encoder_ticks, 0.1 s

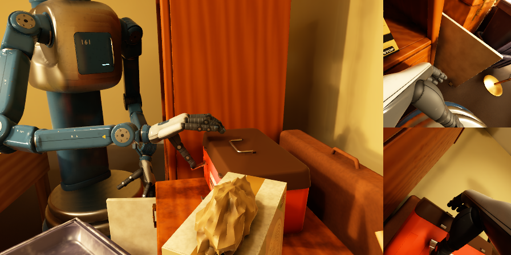R joints 30 27 -51 93 28 -4 11, 806 50 735, 57 55 -62, 44 44 79, 136, tips 21 -13 176, 30 149 177, 6 149 178, -18 150 173, -40 147 146. L joints -29 15 -21 102 30 -38 40, 316 26 354, -18 -73 -66, -89 -16 42, 136, tips 22 15 175, 30 -149 177, 6 -149 178, -18 -150 173, -40 -147 146. Torso joints 255. Camera 1435 -629 1071, -69 67 -28, 70 71 -3
2393,2360,1473,3108,2366,1998,2178,136,21,-13,176,30,149,177,6,149,178,-18,150,173,-40,147,146,1721,2215,1812,3208,2386,1621,2506,136,22,15,175,30,-149,177,6,-149,178,-18,-150,173,-40,-147,146,255

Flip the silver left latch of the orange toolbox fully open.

2392,2359,1472,3105,2366,2000,2177,136,21,-12,176,30,148,177,6,149,178,-18,150,173,-40,147,146,1721,2215,1812,3208,2386,1620,2506,136,22,15,175,30,-149,177,6,-149,178,-18,-150,173,-40,-147,146,254
